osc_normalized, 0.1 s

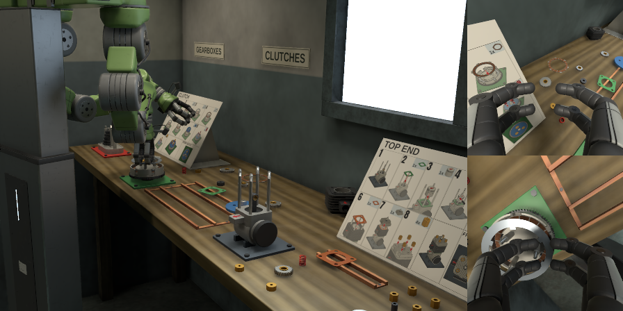R 309 26 76, 0 0 -100, -75 -66 0, 15, tips 19 -16 131, 18 15 131, -18 15 131, -18 -15 130. L 569 61 200, 43 -68 -59, -84 -54 1, 28, tips 19 22 131, 18 -22 131, -18 -23 130, -18 22 131. Base. Camera -826 -1441 548, 72 66 -23, 68 -74 1

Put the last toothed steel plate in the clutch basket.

[0.001, 0.001, -0.029, 0.000, 0.000, 0.000, 1.00, 0.000, 0.000, 0.000, 0.000, 0.000, 0.000, 0.000, 0.000, 0.000, 0.000, 0.000, 0.000, 0.000, 0.000, 0.000, 0.000, 0.000, 0.000, 0.55, 0.000, 0.000, 0.000, 0.000, 0.000, 0.000, 0.000, 0.000, 0.000, 0.000, 0.000, 0.000, 0.000, 0.000, 0.000]
